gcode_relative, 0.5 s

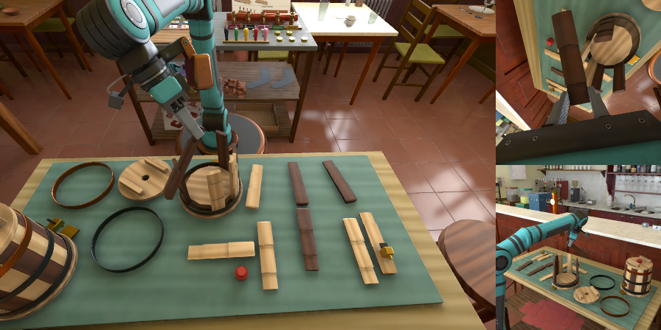R 666 257 314, -1 50 -87, -58 -71 -40, 36. Base. Camera 1002 485 661, -62 -18 -76, -32 95 3

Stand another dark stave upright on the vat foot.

G91 G1 X-6.7 Y-67.2 Z-5.5 A7.7 B14.1 C-12.5 S26.3
